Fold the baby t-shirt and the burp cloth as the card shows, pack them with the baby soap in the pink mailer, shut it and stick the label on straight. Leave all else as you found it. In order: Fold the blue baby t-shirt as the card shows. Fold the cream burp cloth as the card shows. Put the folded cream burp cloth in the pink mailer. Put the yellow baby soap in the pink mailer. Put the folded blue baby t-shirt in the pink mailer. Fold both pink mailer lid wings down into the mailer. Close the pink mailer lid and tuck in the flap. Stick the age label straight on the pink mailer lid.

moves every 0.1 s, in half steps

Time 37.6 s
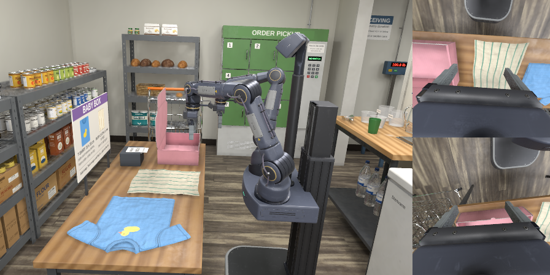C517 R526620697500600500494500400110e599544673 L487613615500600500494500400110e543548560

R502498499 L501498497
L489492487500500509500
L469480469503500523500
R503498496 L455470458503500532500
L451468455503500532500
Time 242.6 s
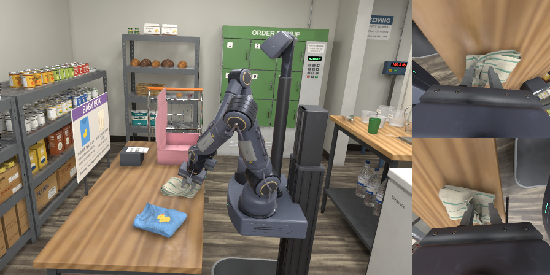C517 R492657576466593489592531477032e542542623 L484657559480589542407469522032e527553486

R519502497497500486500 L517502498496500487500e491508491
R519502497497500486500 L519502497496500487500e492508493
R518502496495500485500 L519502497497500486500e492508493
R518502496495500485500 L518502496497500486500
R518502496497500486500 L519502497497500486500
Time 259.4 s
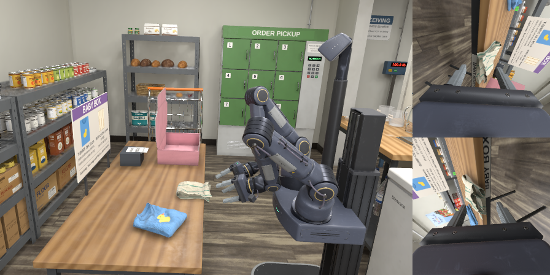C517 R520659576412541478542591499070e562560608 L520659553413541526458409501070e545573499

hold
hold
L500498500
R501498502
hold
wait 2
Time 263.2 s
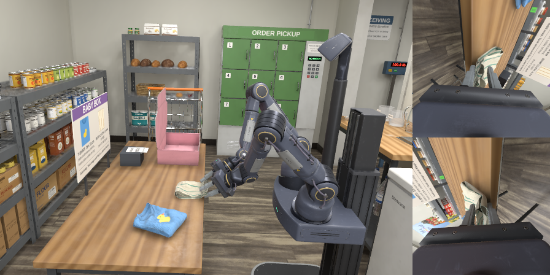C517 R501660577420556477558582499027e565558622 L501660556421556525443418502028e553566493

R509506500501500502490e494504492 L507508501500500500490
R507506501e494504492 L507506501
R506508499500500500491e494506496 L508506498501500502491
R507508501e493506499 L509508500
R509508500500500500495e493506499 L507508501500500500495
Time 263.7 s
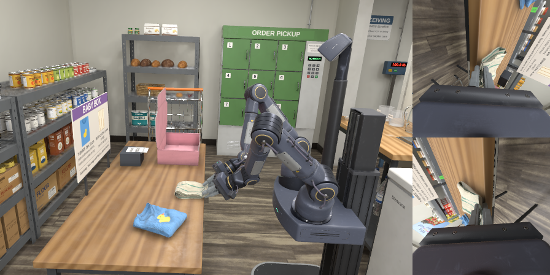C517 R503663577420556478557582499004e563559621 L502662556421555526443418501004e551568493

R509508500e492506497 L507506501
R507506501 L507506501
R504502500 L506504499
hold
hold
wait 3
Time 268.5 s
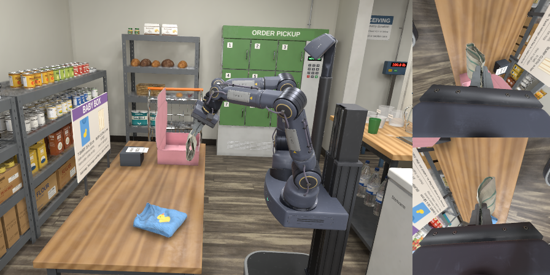C517 R488600604454586477588547498004e593545614 L488600584455586525412453502004e573549517

B517440500
B519436500
B520435500
B520434500
B519434499
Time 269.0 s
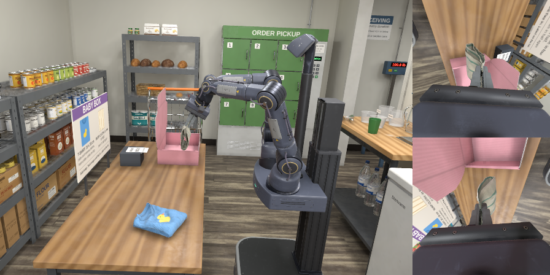C517 R480601640454586477588547498004e585545650 L479600620455586525412453502004e565549553

B519434499
B519435500
B519436500
B518440500
B517443500
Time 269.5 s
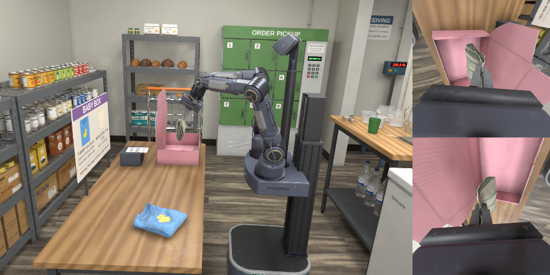C517 R473600673454586477588547498004e577545686 L472600652455586525412453502004e556549589

B515449500
B514454500
B512461500
B510467500
B508473500
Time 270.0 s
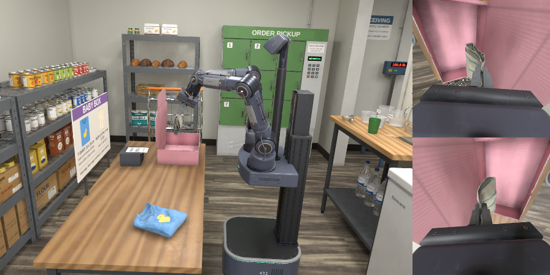C517 R466601701454586477588547498004e572545710 L466600680455586525412453502004e551549613

B506481500
B503489500
hold
hold
hold
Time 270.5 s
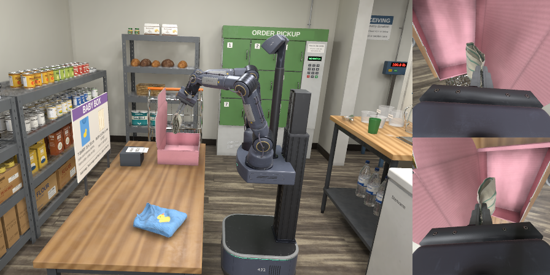C517 R465600706454586477588547498004e570545716 L465600686455586525412453502004e550549619

hold
hold
hold
hold
R495520512 L495522512
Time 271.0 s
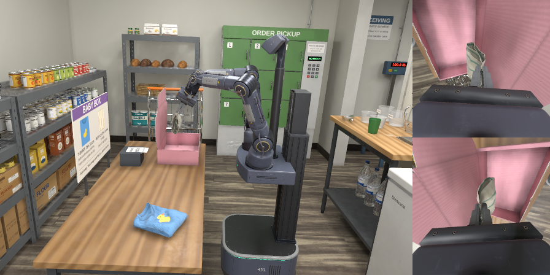C517 R465600706454586477588547498004e570545716 L464600686455586525412453502004e549549619

R487544524 L487544524
R481554529 L482554531
R483552529 L484552530
R485550528 L485550528
R486548527 L486550527
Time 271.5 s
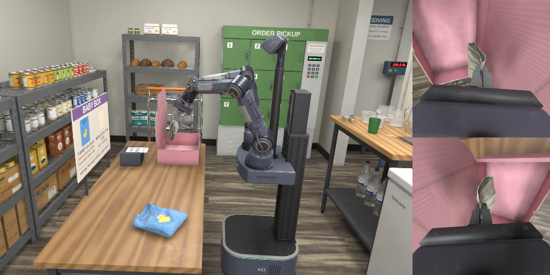C517 R460613712454586477588547498004e563547717 L460613692455586525412453502004e541552623

R490544516 L488544517
R494536505 L492536506
R496532500 L496530500
R496532500 L495530498
R494532501 L496532500
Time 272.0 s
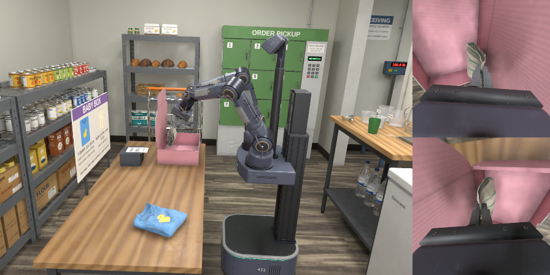C517 R457625715454586477588547498004e558549717 L457625695455586525412453502004e536554626

R496532502 L496532502
R501530502 L500530500
R505524502 L506526499
R508522498 L509524500
R511524499 L510522502
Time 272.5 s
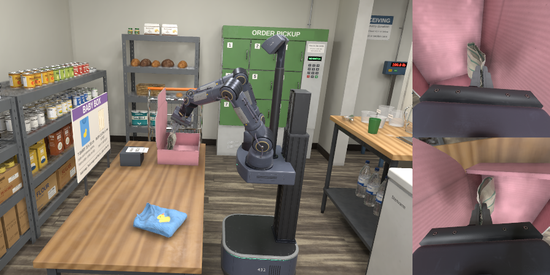C517 R457633715454586477588547498004e555550717 L457633695455586525412453502004e534556627

R516522501 L515524499
R521518501499500498500 L520520499
R524516499 L524516499501502497500
R524518499 L525516501
R526518498501500497500 L524518499499500498500
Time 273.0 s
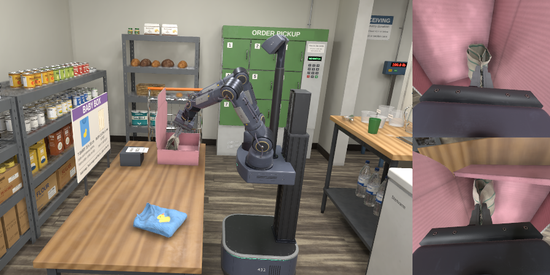C517 R462639715454586477589546498004e556549718 L462639695456586526411454502004e534555626

R524518499 L524518499499500498500
R522516500501500497500 L524516499
R522514500500500496500 L522514500500500496500
R522514500e501496511 L522514500
R521516501498500496500e499496512 L521516501500500496500
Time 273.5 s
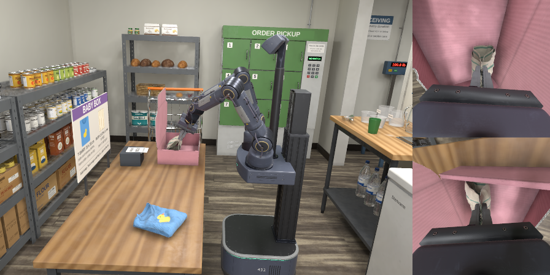C517 R468644715457587477590544498004e558548719 L467644694458587525410456502004e536554627

R520516499498500496500 L521516501500500496500
R520516499500500496500 L520516499
R520514499500500496500 L520514499501500497500
R522516500500500496500 L522516500500500496500
R522520500500500496500 L521520498499500494500
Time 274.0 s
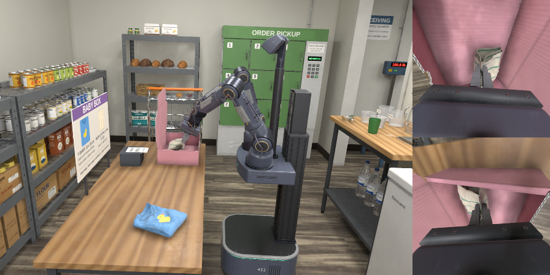C517 R473648715460589477591541498004e558548720 L472648694461588526409459502004e536554627

R522522500499500494500 L521522498499500494500
R522524500501500493500 L521522498499500494500
R520522499501500493500 L521522501499500494500
R521522498499500494500 L521524501499500494500
R521522501499500494500 L521522501499500494500
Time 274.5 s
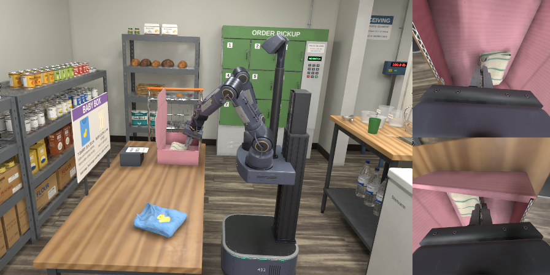C517 R478655715465591477594535498004e556549719 L478655694466591525407464502004e534555628

R513512500 L513512500
hold
hold
L503498501
hold
R505500502 L507500501501500502500
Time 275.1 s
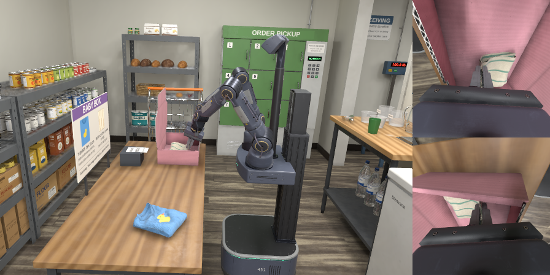C517 R480656715466591477594534498004e556549719 L479656694467591525406466502004e534555629

R512502501501500502500 L511502499
R513502500499500503500 L513502500501500502500
R513502498499500503510 L513502500501500502510
R507500501501500502504 L507500501499500503504
R502498499500500500509 L500498500500500500509
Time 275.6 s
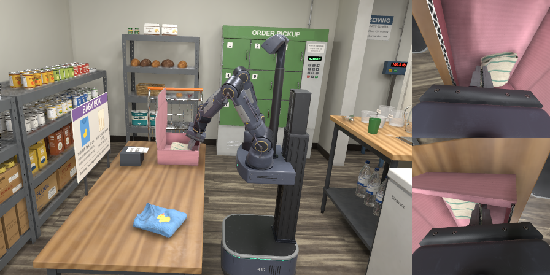C517 R482657715465591477593536498004e557548721 L482657694465590525407464502004e535554630

R498498501
R497498499500500500515 L498498501500500500515
L498498501
R498496501500500500511 L498498501500500500519
L497498499
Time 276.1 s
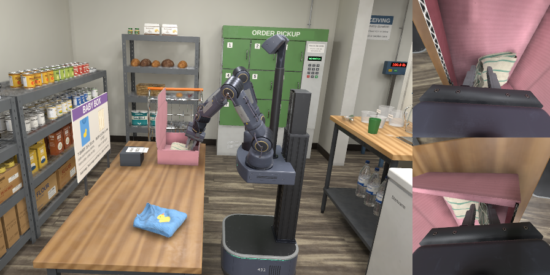C517 R481657715465591477593536498026e557548720 L481657694466591525407464502026e535554629

R498498501 L500496500
R503492501 L504490500499500498500
R507484501501500497500 L507484501500500496500
R509480500500500496500 L509482500500500496500
R508482498499500494500 L509482500500500496500
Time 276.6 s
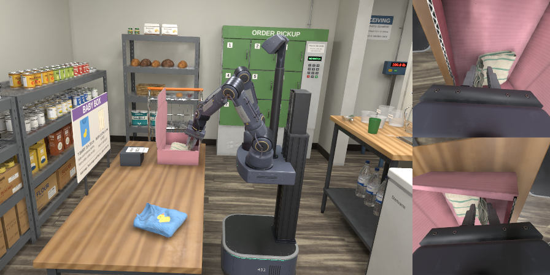C517 R482654715467591477594533498026e559548719 L482654694469592525406467502026e536554627

R508478498499500494500 L507478501500500496500
R511474499499500494500 L508474498499500494500
R511474499499500494500 L511474499499500494500
R510474502499500494500 L512474501499500494500
R505470502 L505470502
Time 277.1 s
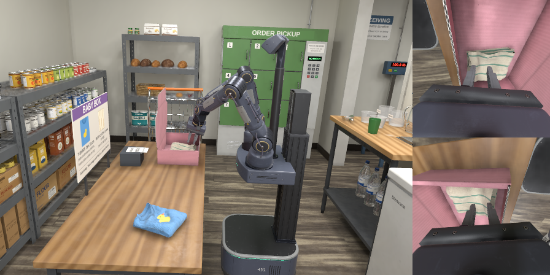C517 R484648715472593476596528497026e563547718 L484648694473593525404472502026e538553625

R502468499 L503468501
R500468500 L500468500
R500466500500500500507 L498466501501500502508
R500458500502500504500 L501456502502500504500
R502448499502500508514 L502448499501500506515
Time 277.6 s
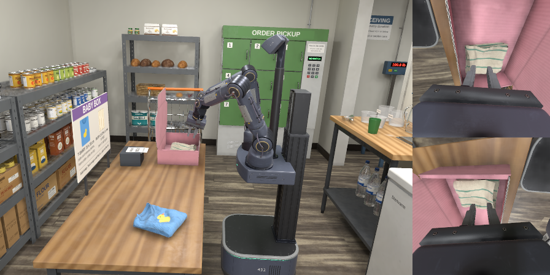C517 R484637715471593477596529498026e568545718 L483637694472593525404471502026e542551623

R503440501500500509500e537486517 L502440499500500509500
R503444501500500509500 L503444501500500509500
R501468502 L501468502
L500490500499500503500
L500500500
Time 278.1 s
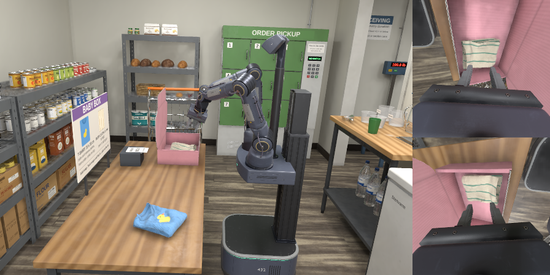C517 R484628715466591477594534498040e575543721 L483628694467591525406466502041e548549621

R502500499
hold
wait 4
R504498500
hold
L503498501
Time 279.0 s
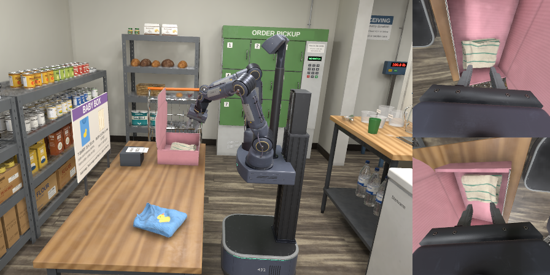C517 R484628715466591477594534498040e575543721 L483628694467591525406466502041e548549621

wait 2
R500496500 L502496499
R500488500e499490503 L502488499e496494496
R503476501e499476503 L501474502e494480496
R503464501e500464500 L501464502e496466500
R503452501e502458499 L503454501e500458500
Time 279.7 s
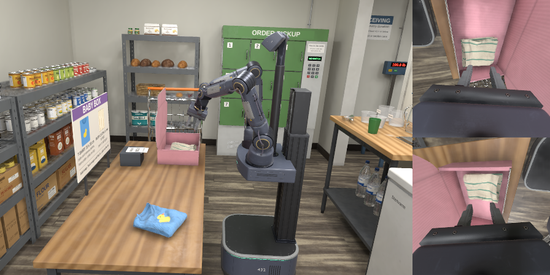C517 R484624715466591477594534498040e575538721 L483624694467591525406466502041e548545621

R502444499e504456500 L503446501e504456498
R502450499e502458499 L503450501e502458499
R503460501e499460498 L503458501e500460500
R501460502e498460501 L502460499e498460501
R501458502e498460501 L502458499e500460500
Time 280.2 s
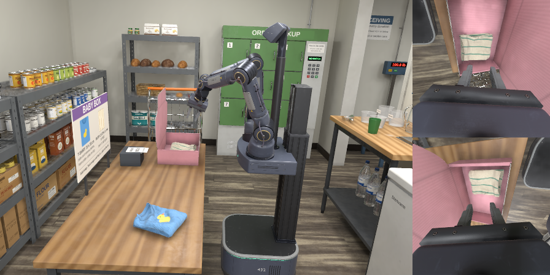C517 R484610715466591477594534498040e576527721 L483610694467591525406466502041e548533621

R503458501e500460500 L503458501e500460500
R502460499e499460498 L503460501e498460501
R502460499e497460499 L503460501e498460501
R503460501e500460500 L502460499e498460501
R503458501e500460500 L502458499e498460501
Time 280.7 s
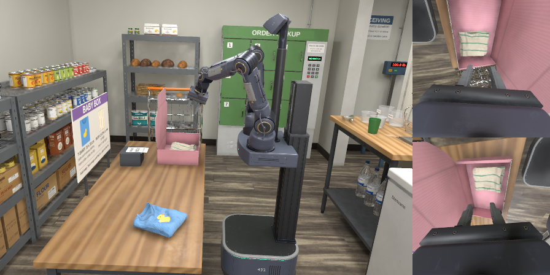C517 R484599715466591477594534498040e576516721 L483599694467591525406466502041e548522621

R503458501e500460500 L503458501e498460501
R502458499e500460500 L503458501e498460501
R503460501e500460500 L501460502e498460501
R503460501e497460499 L503460501e498460501
R503466501e496460500 L503466501e496460500
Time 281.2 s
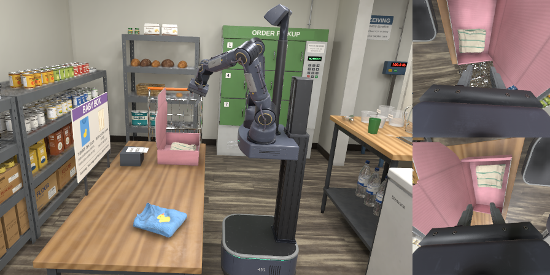C517 R484588715466591477594534498040e576505721 L483588694467591525406466502041e548511621

R502476499e493466499 L502476499e494466501
Re495484498 L502490499
hold
R503498501
hold
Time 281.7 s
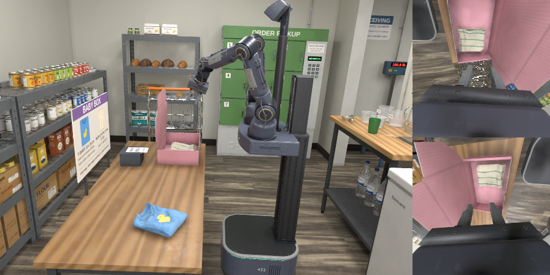C517 R484586715466591477594534498040e575500721 L483586694467591525406466502041e548507621

hold
L491488482504486498503
L479480461507470496507
L472476453509466496500
L472474453510464497511
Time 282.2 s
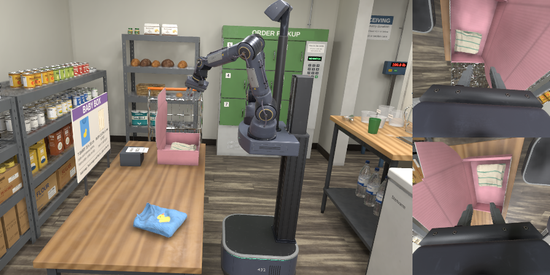C517 R484586715466591477594534498040e575500721 L478582686465591523407469481041e551506619

L474476452508464498500
L475476454507466496515
L474476452507464496500
L473476455507464496517
L475476454507466496500
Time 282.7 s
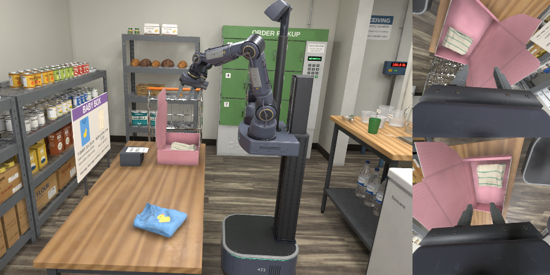C517 R484586715466591477594534498040e575500721 L471576673461590517418474449059e555505617

L475476454509466496504
L475476454510464497500
L475476454508464498504
L475476454507466496500
L475476454507466496504
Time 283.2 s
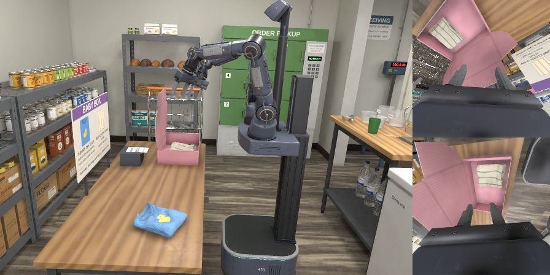C517 R484586715466591477594534498040e575500721 L463569660459591511439482423071e556505617

L475478454507466496500
L475476454508464498503
L475478454508464498500
L475476454507466496504
L475476454507466496500
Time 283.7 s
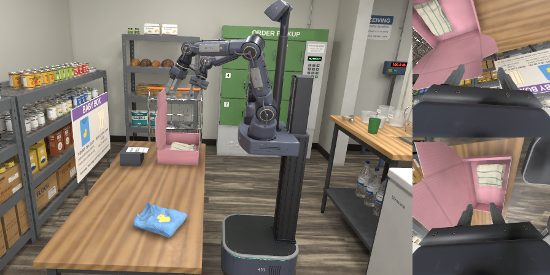C517 R484586714466591477594534498040e575500721 L456563647460591505467490406078e553506617

L476476456507466496504
L478478455509466496500
L478478455510466497504
L478476455508464498500
L478478460505468497500
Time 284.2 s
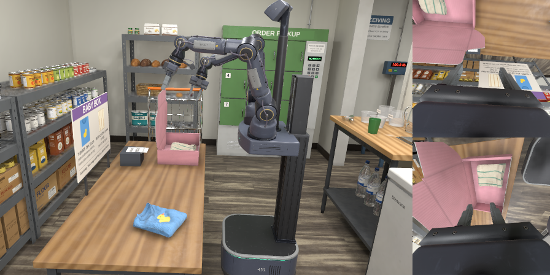C517 R484586714466591477594534498040e575500721 L449557635462593499500499400086e549507617

L488486475504480498500
hold
L503498501
L503498501
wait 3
L504498503
hold
hold
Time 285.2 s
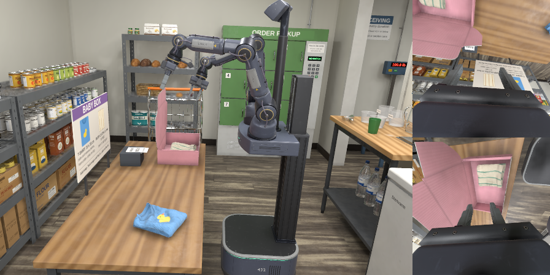C517 R484586714466591477594534498040e575500721 L448557633463593498505500400086e547508618

hold
B500502498
B500507492
B499515484
B499523475
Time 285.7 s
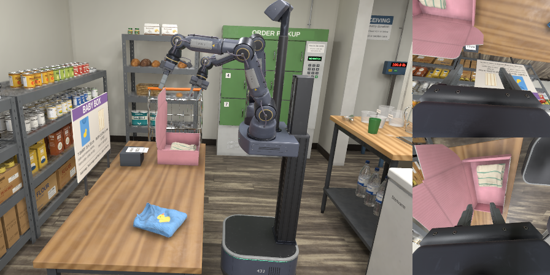C517 R485586715466591478594534494040e576500719 L446557634462593499502500400086e545508616

L503498496 B499531466
B499538458
B499545451
B499551444
B499556438
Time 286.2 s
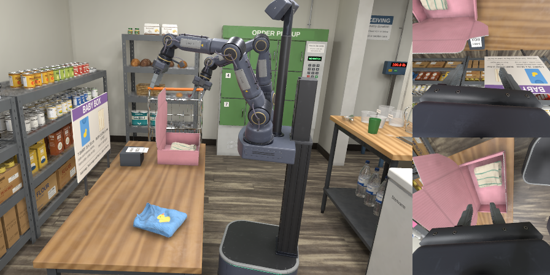C517 R489586711462591484591534477040e579500700 L436556639463593506483500401086e531508605

B499559434
B500563431
B500566427
B500568425
R503498501 B500571421
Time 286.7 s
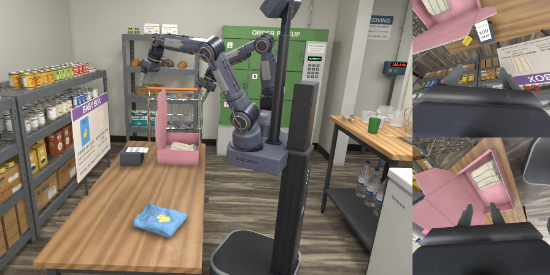C517 R494586705459591495582534453040e578500671 L423556650466593516457500410086e506508591

B501571422
B501569424
B500570423
B500566427
B500564429
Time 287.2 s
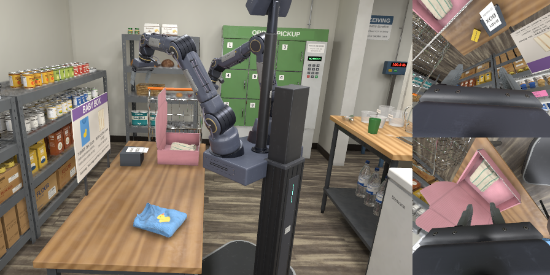C517 R496585697460591507565534432040e567500640 L413556665472593525433500426086e476508585

B500559435
B499553442
B499549446
B499543452
B499535461
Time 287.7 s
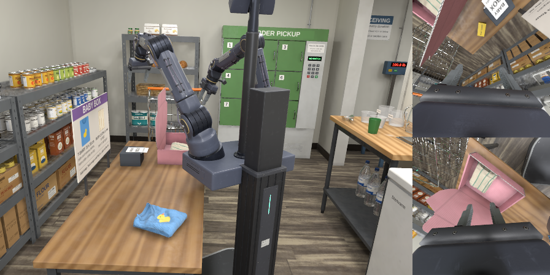C517 R497585692462591515551534421040e554500620 L409557676478593530420500440086e452508586

B499527470
B499521477
B499513486
B500505494
hold
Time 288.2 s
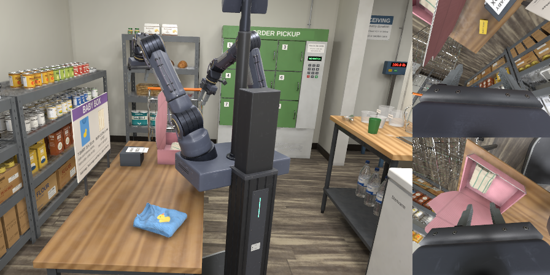C517 R497585690463591518545534417040e548500614 L408556681480593532416500446086e445508588

hold
hold
hold
hold
hold
hold
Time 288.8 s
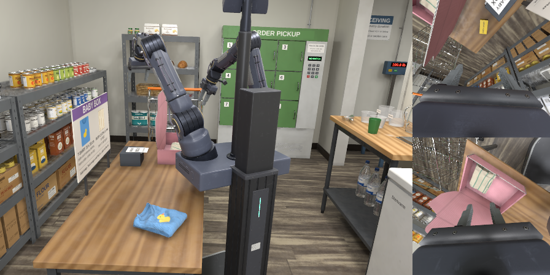C517 R497585690463591518545534417040e548500614 L408557681480593532416500446086e445508588

L488534512493500495500
L472572525484498490500
L464590531480498487500
L469584529483500488500
L483586515490500494500
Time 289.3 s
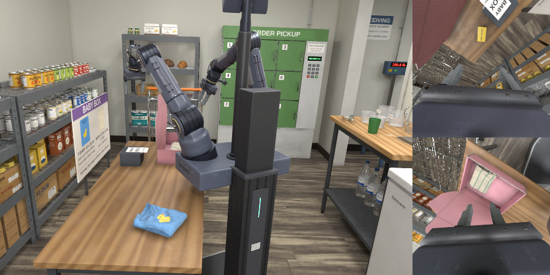C517 R497586690463591517545534417040e548500614 L401577688489598518416500445086e438518603

L496590506
L503592501
L501592502
L500594504
L500594504
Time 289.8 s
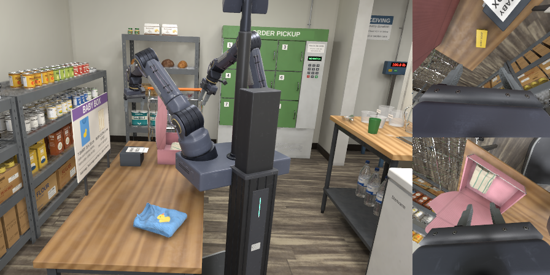C517 R497585690463591518545534417040e548500614 L400603689489598518416500445086e434523607

L501592502500500500500
L501592502
L501592502
L501590502
L502590504e480546528
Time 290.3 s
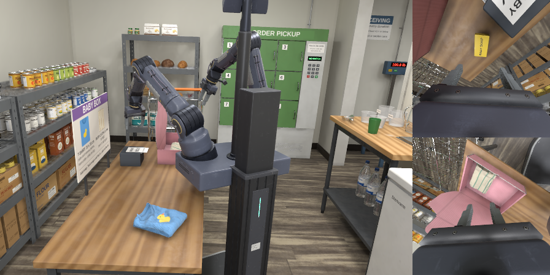C517 R497585690463591518545534417040e548500614 L400626690489598518416500445086e430532614

L501584502
L500552500
L502516499
hold
hold
hold
